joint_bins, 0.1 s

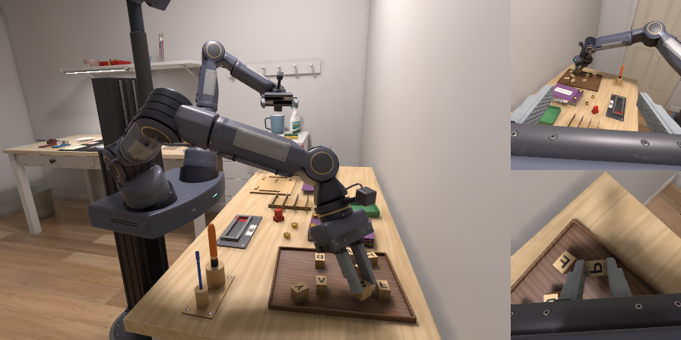R joints 19 59 28 59 104 -53 61, 717 -342 826, 43 -28 -86, -54 -84 1, 27. L joints 37 1 3 111 61 88 60, 387 227 1102, 37 -92 -16, -93 -38 4, 110. Torso joints 437. Base. Camera 719 -820 1172, -37 88 -28, 93 38 -4

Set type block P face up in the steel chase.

133 118 133 142 130 132 118 54 128 128 128 128 128 128 128 255 128 128 128 128
